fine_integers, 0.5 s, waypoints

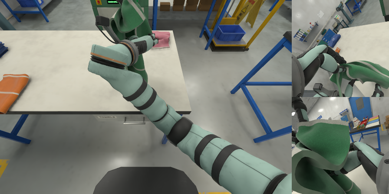R 563 18 1076, 92 17 -34, 18 -98 -1, 55, tips 13 6 105, 17 73 106, 4 73 105. L 575 58 1178, 3 8 -100, -31 -95 -9, 4, tips 5 -24 105, 18 -39 104, 5 -43 106. Base. Head 0 46. Camera 166 0 1307, 56 0 -83, 0 -100 0
56338,1842,107583,-24803,-2180,-17355,5456,1272,555,10478,1750,7271,10560,355,7273,10534,57459,5813,117768,-30139,4828,-292,408,470,-2431,10484,1840,-3882,10434,484,-4315,10649,0,0,0,-2,7983

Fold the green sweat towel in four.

56483,1885,107594,-24812,-2168,-17350,5433,1284,532,10478,1738,7243,10559,350,7289,10530,57080,5729,117794,-30151,4818,-288,0,1423,-4772,9752,1625,-2971,10030,432,-3445,10200,-13,9,-1,-2,7962
